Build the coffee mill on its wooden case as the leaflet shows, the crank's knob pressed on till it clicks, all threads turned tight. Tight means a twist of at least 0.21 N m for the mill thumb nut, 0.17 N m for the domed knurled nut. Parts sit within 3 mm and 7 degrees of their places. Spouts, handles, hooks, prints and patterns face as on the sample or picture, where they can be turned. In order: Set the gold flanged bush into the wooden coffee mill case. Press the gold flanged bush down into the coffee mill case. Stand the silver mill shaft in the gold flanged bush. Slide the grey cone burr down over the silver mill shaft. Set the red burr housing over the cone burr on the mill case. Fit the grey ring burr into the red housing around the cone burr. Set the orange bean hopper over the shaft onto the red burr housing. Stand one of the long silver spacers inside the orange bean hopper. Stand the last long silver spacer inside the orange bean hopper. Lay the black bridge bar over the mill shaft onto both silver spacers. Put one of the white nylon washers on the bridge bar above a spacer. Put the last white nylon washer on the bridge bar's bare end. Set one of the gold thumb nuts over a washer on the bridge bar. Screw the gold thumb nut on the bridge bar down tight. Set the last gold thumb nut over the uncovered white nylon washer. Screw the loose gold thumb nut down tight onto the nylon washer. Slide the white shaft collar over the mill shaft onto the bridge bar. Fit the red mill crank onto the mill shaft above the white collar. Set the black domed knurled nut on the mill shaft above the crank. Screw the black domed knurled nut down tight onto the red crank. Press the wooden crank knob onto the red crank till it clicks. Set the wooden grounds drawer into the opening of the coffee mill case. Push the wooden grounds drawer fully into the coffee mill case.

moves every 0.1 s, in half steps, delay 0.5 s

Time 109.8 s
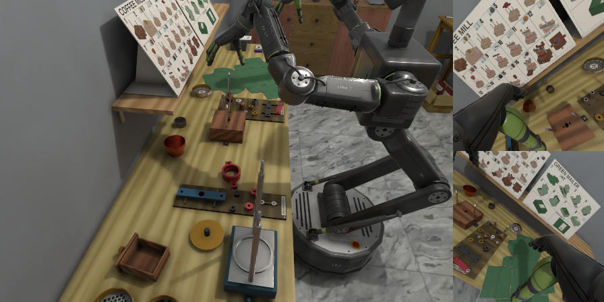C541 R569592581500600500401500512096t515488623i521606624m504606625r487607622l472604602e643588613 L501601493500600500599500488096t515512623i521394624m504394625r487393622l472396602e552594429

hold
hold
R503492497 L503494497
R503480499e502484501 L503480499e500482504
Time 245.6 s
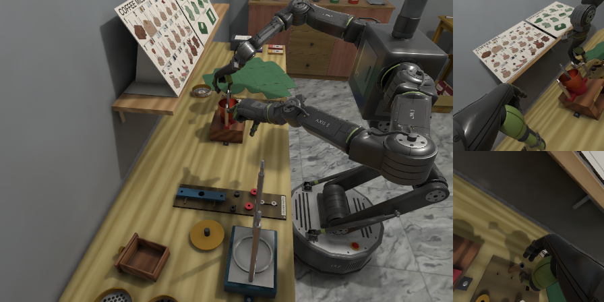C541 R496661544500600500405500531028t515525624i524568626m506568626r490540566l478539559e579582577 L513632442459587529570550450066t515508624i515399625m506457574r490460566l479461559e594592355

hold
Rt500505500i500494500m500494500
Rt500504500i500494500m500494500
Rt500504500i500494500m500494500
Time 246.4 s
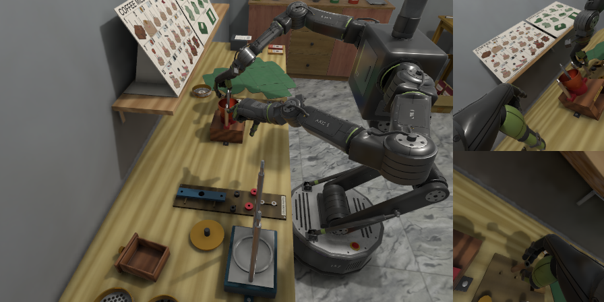C541 R496666544500600500405500531016t515530624i524561626m506562626r490540566l478539559e578585576 L513632442459587529570550450066t515508624i515399625m506457574r490460566l479461559e594592355

Rt502518494i498494497m500495496r500500497
Rt502517494i498492497m500493496r500500497l501501497
Rt502517494i498490496m500491496r500500497
Rm499491496r500500497l501501498
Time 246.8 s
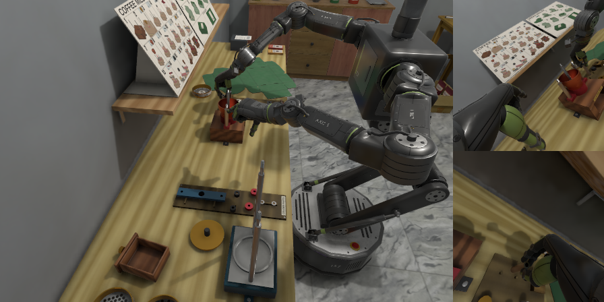C541 R496666544500600500405500531008t515532625i524555626m506555626r490540566l478539559e578585576 L513632442459587529570550450066t515508624i515399625m506457574r490460566l479461559e594592355

Rr500500497l500500498
Rt503516495r500500497l500500498
R504494501
R504478501r500501497l500501498
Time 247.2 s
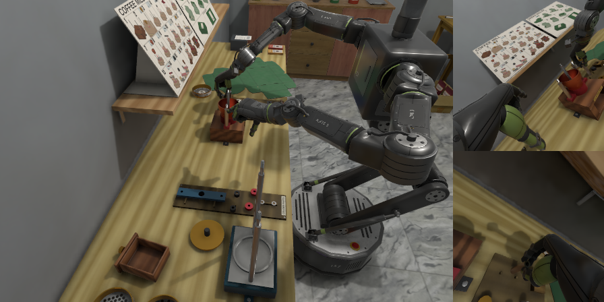C541 R496666544500600500405500531006t514535624i524556626m506556625r490540563l479540557e578585576 L513632442459587529570550450066t515508624i515399625m506457574r490460566l479461559e594592355

R502456501
R502432494e506464500
R506414483r500501499l500501498e508452496
R512412462e505448487
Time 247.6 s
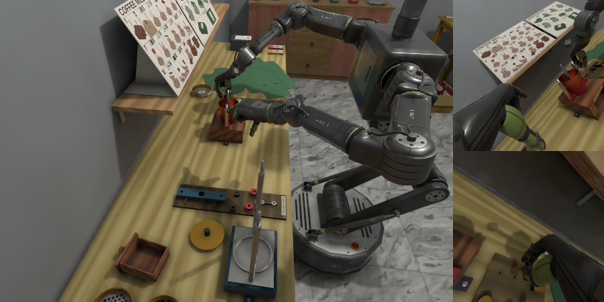C541 R496666544500600500405500531006t514535624i524556625m506556625r490540560l479540554e578585576 L513632442459587529570550450066t515508624i515399625m506457574r490460566l479461559e594592355

R517418442
R519420432m500493497r499501499
R519422432
R521422433
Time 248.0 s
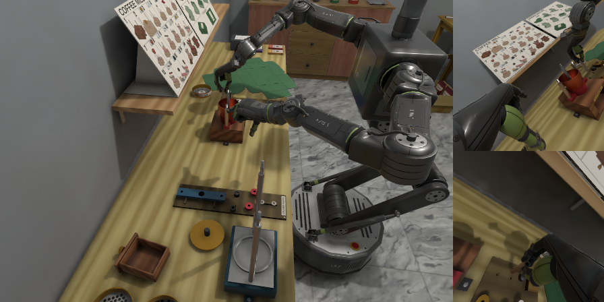C541 R496655543499600500405499532005t515535624i524556625m505555625r490541557l478541552e580581577 L513632442459587529570550450066t515508624i515399625m506457574r490460566l479461559e594592355

R520424435499498497500e499458463
R518428439
R519436443
R515470461
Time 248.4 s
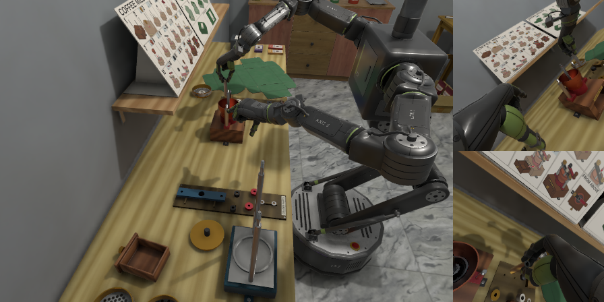C541 R500637530499600500405499532005t515535624i524556625m506555625r490542556l478542551e580570574 L513632442459587529570550450066t515508624i515399625m506457574r490460566l479461559e594592355

R508502477
R503512492
hold
hold
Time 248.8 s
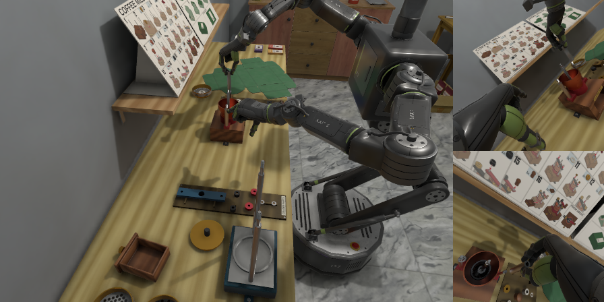C541 R504621516500600500405500531005t515535624i524556625m506555625r489542556l478542551e580561566 L513632442459587529570550450066t515508624i515399625m506457574r490460566l479461559e594592355

Rt501516494r500501500
hold
hold
R503498503
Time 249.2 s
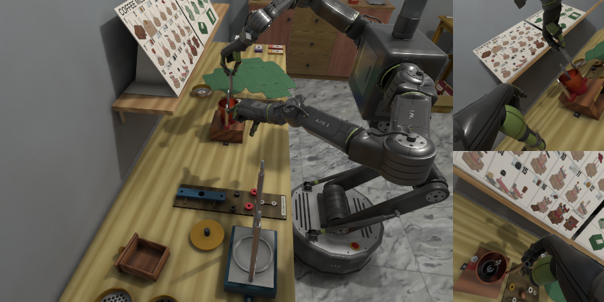C541 R505621511500600500405500531005t515535624i524556625m506555625r489542556l478542551e579560562 L513632442459587529570550450066t515508624i515399625m506457574r490460566l479461559e594592355

hold
hold
hold
R503498503501500503500
R502498507
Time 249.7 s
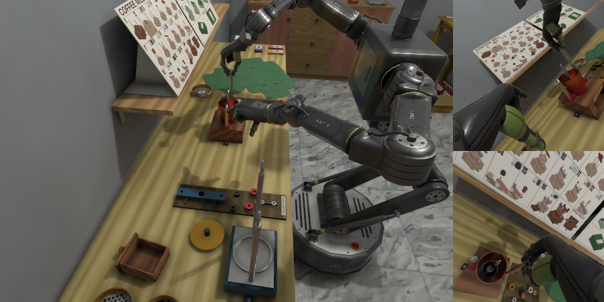C541 R505621511500600500405500531005t515535624i524556625m506555625r490543556l478542551e579560562 L513632442459587529570550450066t515508624i515399625m506457574r490460566l479461559e594592355

R500500506501500503500
R500502506501500503500
R502504505
R503504503499500502500
